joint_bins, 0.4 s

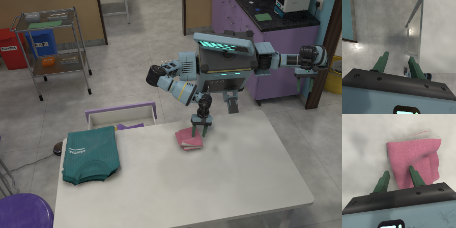R joints -29 142 59 115 87 -76 66, 522 -223 835, 23 -20 -95, 9 -97 23, 53. L joints 124 78 -49 123 99 -108 40, 424 384 1028, 37 -3 -93, -9 -100 0, 55. Torso joints 287. Base. Camera 1879 -402 2172, -76 2 -65, 6 100 -5

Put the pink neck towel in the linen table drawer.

127 129 127 128 126 130 129 122 128 128 128 128 128 128 128 127 128 128 128 128
